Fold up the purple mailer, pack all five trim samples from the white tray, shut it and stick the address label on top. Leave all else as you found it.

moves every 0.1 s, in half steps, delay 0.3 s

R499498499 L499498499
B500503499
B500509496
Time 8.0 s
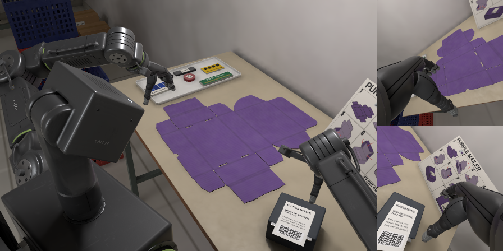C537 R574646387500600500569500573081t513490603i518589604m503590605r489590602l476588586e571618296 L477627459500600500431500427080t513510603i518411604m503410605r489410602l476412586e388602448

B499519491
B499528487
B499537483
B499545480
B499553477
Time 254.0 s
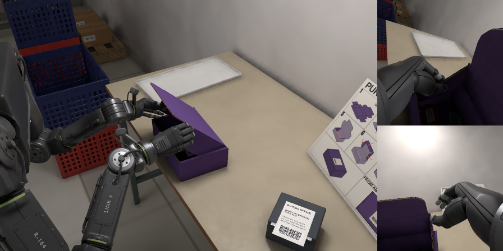C537 R493642439540540583578438492025t513521604i518558606m503558606r490558602l477560592e440661334 L475666500591538518527479406000t513467605i519456606m504454606r490459602l477461592e374678468

R504466496478472469500 Lm500506497r500501500
R506468497479474473500
R503478497485482481500
R499488499
hold
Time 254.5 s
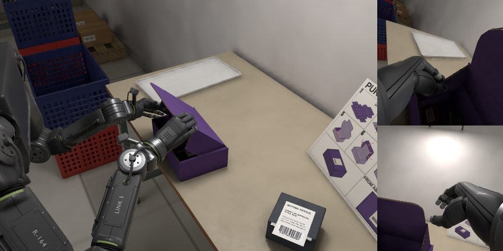C537 R494636438533546583561423518025t513521604i518558606m503558606r490558602l477560592e449648325 L475666499591538518527479406000t513467605i519456606m504454606r490459602l477461592e374678468

hold
R499498501
R496498504t500503500i500496500m500497500r500497500l500498500
R478498524500504503500t500504499i500497499m500498499l500497500e512508521
R458496546499510504500t501513497i500493498m500496499e519522546
R447496566499512504500t500501500i500498500m500499500e523536572
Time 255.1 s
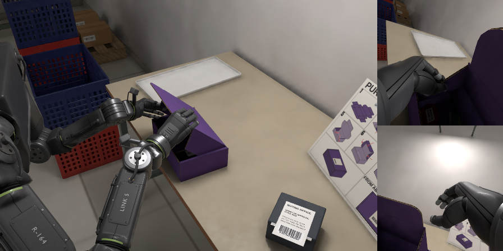C537 R494634438532547582557421523024t513521604i518557606m503557606r490558602l477560592e451645324 L475666499591538518527479406000t513467605i519456606m504454606r490459602l477461592e374678468

R446498577497510503500t500507498i500495499m500497499
R452504583497506503500t499495502i500502501m500500501
R459506584
R463508583499502501500m500501501
R469510580e500530589
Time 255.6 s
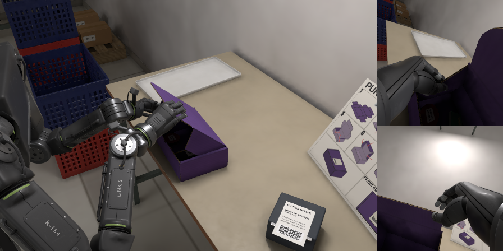C537 R485634451536549580561423520011t513528603i518551604m503553605r490556602l477557592e454652339 L475666499591538518527479406000t514467605i519456606m504454606r490459602l477461592e374678468

R478512572e497522578
R485514559e496514562
R491510537e497510540
Re498504518
R499500504
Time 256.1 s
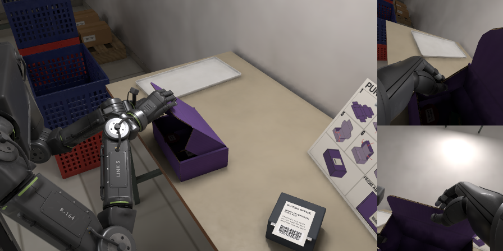C537 R479637468536550579561424520018t512524605i518554605m503554606r490556602l477557592e454659357 L475666500591538518527479406000t514467605i519456606m504454606r490459602l477461592e374678468

hold
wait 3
Rt500507500i500495500m500494500r500495500l500494499 Lt505481492i497511495m500507496r500501499
Lt506477490i497514495m500508496r500502499
Ri500495500m500494500r500495500l500494500
Rt500506500i500495500m500494500r500494500l500495500 Lm500509496
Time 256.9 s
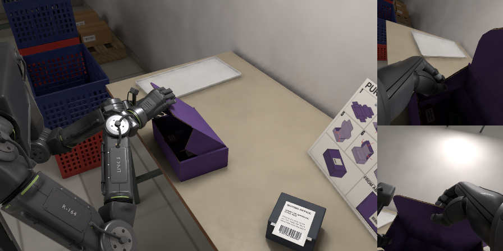C537 R479638470536550579561424520017t512524605i518554605m503554606r490555602l477557592e454660360 L475666500591538518527479406000t514467605i519456606m504454606r490459602l477461592e374678468

Rt500506500i500495500m500494500r499495500l500495500 Li500513495
Rt500501499i500494500m500494499r500494500l500494500
Rt500504499i500497500m500498499r500493500l500494500
Rt501511496i500496498m500497498r500494500l501494500 Lt505478490i497514494
R496502499503500497500t502520492i499494496m500496497r500497499l501498500
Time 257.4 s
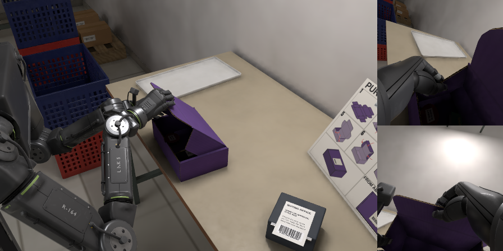C537 R479638470536550579561424520001t512532606i518546606m503545606r489547602l476548592e454660360 L475666499591538518527479406000t513466605i518456606m503454606r490461601l477461592e374678468

R493508496506500489500t503525489i499492495m500495497r501496498l501498499
R489512494510500482500r501495498 Li501513495m501509495
R487514493512502478500t503523490r501495498
R487518493513502473500e458530488
R486522494517500466500e449532488
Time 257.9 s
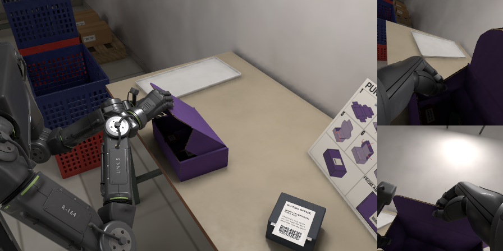C537 R478638470538547580558421519000t512533605i517544604m503544605r489544603l476545592e452661359 L475666500591538518527479406000t512466605i514456606m502454606r490461601l477461592e374678468

R485526493518500461500i500491496e446532491
R486530494518500458500e452526494
R486534497518500458500t502520491i500490496m501494497r501494497e477512497
R487536498516498456500
R490540498512496455500
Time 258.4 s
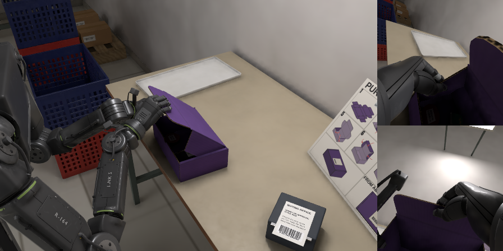C537 R476641468548527584537408509000t513534604i518545605m503544605r489544603l476545592e442668356 L475667500591538517527479406000t512466605i517456606m502453606r490461601l477461592e374678468

R494542500506496455500
R497544503499496453500t501519492i498488495m501493497 Lm502511494
R501544504492500455500
R506544506488502456500
R508544506488506456500
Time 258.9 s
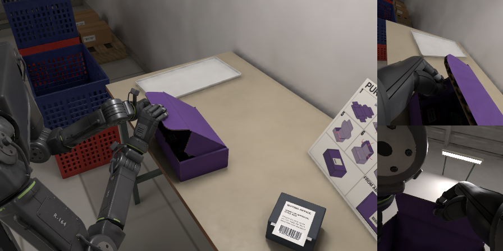C537 R474647467552502586504400500000t513535604i519546605m503545605r489544603l476544592e446665356 L475667500591538518527479406000t512466605i517456606m502453606r490461601l477461592e374678468

R508536506491508464500
R507524504 L496496499
R503512503496502493500
hold
hold
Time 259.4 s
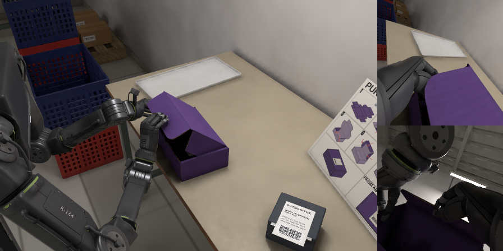C537 R475655468553491584472404507000t513535605i518545605m503545606r489544603l477542591e450662358 L475667500591538518527479406000t513466605i517456606m504453606r490461601l477461592e373678468

R497494500501496516500t501518493i498491497
R493480498505492531500t500516493i499492497m501493497
R492468497509492541500i499491496
R493462496512494544500t501516493i500492497m500494497
R494462497511496545500i499494498m500495498
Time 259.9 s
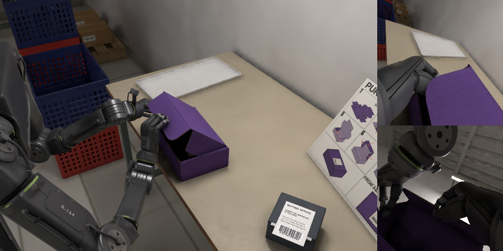C537 R475655468553492584475404507000t512534605i518545605m503545606r489544603l477542591e450662357 L475667500591538517526479406000t513466605i517456606m504453606r490461601l477461592e373678468

R497464500505500545500i499495498m500496498
R500466500499502545500l501499500
R501468501495502544500
R500476500497500531500e463522502
Rt501516494i500497499l501497499
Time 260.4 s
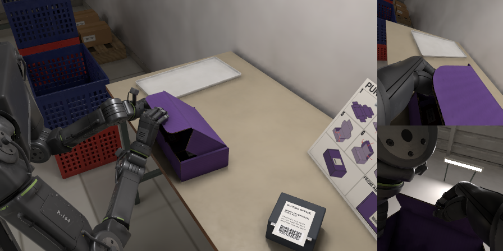C537 R475648468551504586507400501000t512533605i517544605m503544605r489544603l476544592e444666356 L475666500591538518527479406000t513466605i517456606m504453605r490461601l477461592e373678468

R497494500500500506500
hold
Rm500497499
hold
R499500499
